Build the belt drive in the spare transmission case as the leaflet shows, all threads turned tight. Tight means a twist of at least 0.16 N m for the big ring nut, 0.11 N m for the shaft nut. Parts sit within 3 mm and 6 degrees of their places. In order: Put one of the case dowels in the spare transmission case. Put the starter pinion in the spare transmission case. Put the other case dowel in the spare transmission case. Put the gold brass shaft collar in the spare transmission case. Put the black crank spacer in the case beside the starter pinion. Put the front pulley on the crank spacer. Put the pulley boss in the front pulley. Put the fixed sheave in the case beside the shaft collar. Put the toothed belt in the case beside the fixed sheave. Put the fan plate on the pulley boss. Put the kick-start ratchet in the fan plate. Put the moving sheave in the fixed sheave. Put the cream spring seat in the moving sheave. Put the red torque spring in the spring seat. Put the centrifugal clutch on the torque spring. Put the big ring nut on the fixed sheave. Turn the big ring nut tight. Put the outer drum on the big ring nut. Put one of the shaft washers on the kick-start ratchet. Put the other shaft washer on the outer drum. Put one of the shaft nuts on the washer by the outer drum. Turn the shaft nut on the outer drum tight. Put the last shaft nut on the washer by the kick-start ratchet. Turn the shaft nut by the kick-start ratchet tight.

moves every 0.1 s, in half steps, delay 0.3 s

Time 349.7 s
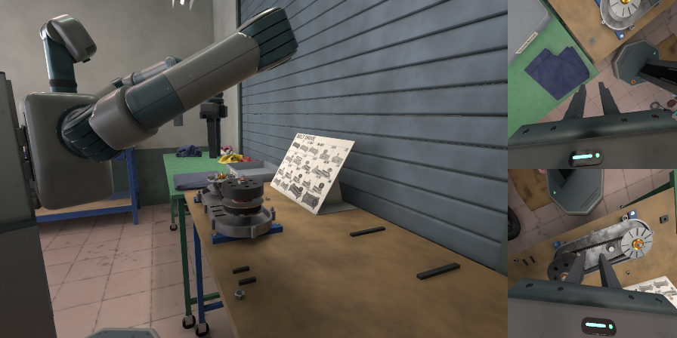C513 R465541466501600500516500599031e504469389 L409519557500600500484500401031e330473580

hold
hold
hold
hold
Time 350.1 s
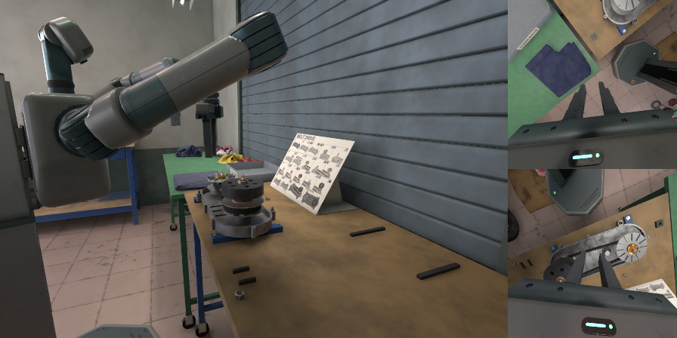C513 R461541469500600500516500599031e502469392 L405519560500600500484500401031e328473583

hold
hold
hold
hold
